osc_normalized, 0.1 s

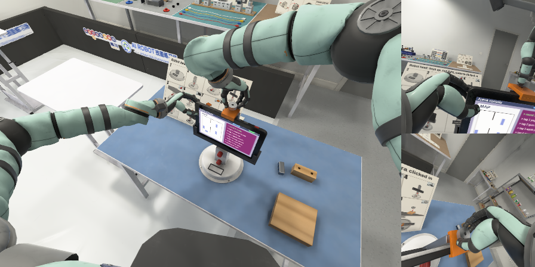R 516 -17 343, 0 0 -100, 36 -93 0, 23, tips 13 22 104, 18 57 105, 3 57 105. L 539 99 286, 5 -88 -48, -98 4 -17, 23, tips 13 -21 104, 17 -58 105, 4 -57 105. Base. Camera 88 14 732, 61 10 -79, 16 -99 0

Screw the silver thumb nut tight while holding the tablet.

[0.000, 0.000, 0.000, -0.002, 0.001, 0.162, 0.36, 0.000, -0.007, 0.000, 0.001, 0.008, 0.001, -0.001, 0.013, 0.001, 0.000, 0.000, 0.000, 0.000, 0.000, 0.000, 0.78, 0.000, 0.000, 0.000, 0.000, -0.025, 0.001, 0.000, 0.000, 0.000, 0.000, 0.000, 0.000]
